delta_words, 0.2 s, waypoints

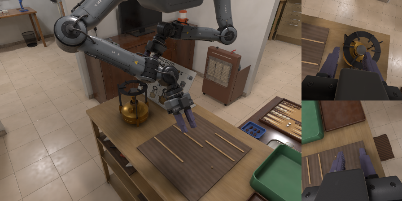R 131 542 569, 36 76 -53, -83 1 -55, 34. L -35 489 995, -49 76 -42, -66 -2 75, 54. Base. Camera 854, -1 59 81, 100 2 0

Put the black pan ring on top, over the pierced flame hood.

R right 0 L right 9 up 23 away 8 tipaway 0 B500500500
